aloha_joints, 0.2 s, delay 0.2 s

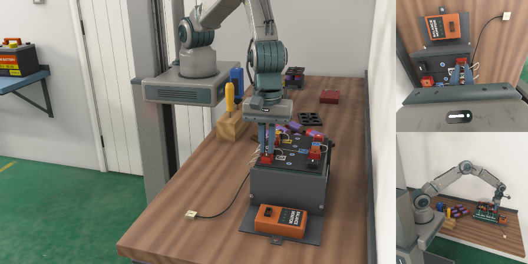R joints 40 56 -25 70 24 58 21, 438 -518 157, 0 -1 -100, -100 -1 0, 9. Torso joints 597. Base. Camera 615 -1373 583, -35 85 -40, 93 36 -6
[0.700, 0.976, -0.440, 1.228, 0.422, 1.016, 0.374, 0.08, 0.597, 0.000, 0.000, 0.000]

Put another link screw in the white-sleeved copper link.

[0.702, 0.987, -0.437, 1.228, 0.425, 1.006, 0.373, 0.00, 0.597, 0.000, 0.000, 0.000]
